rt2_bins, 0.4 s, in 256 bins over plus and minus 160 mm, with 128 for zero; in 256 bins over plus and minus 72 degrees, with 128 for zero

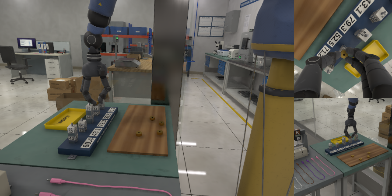R -186 -966 103, 0 0 -100, 47 -88 0, 11, tips 0 -17 176, 15 17 177, -15 17 178. Base. Camera 629 -837 373, -94 12 -31, 12 99 3

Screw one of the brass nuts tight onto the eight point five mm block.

0 128 128 128 128 128 128 216 128 113 132 128 140 131 128 141 132 128 128 128
